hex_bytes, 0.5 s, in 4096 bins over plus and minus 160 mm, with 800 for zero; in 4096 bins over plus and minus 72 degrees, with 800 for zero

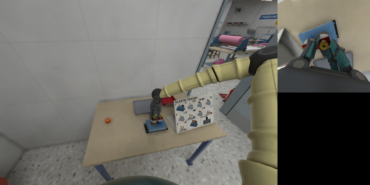R 133 623 518, 0 100 0, -90 0 43, 34. Camera 784, 0 59 81, 100 0 0

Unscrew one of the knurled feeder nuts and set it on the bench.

7F88057FE7FF802E44B1B
